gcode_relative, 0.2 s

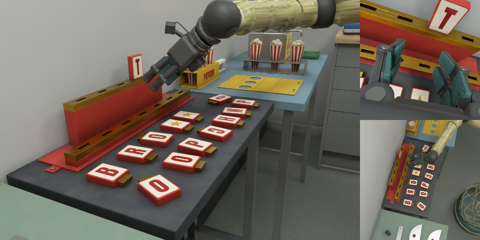R 822 159 123, 74 14 -66, 18 -98 0, 61. Camera 254 782 320, 59 -73 -35, -78 -62 -2

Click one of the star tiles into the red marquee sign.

G91 G1 X-12.3 Y4.9 Z-9.6 A-1.2 B7.5 C-0.1 S61.2
